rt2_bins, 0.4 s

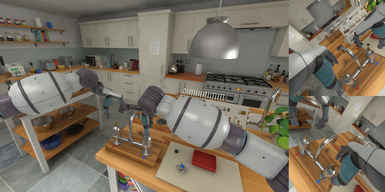R 681 238 204, 0 0 -100, 95 30 0, 66, tips 21 15 153, 30 101 155, 6 101 155. L 688 442 256, 0 0 -100, -94 33 0, 66, tips 21 -15 153, 30 -101 155, 6 -102 155. Base. Head 23 22. Camera 163 37 619, 85 36 -37, 39 -92 0

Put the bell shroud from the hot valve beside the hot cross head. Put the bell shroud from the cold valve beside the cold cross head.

0 129 132 101 128 128 126 113 128 128 128 128 128 128 128 128 128 126 129 74 128 127 130 113 128 128 128 128 128 128 128 128 128 128 128 128 128 128
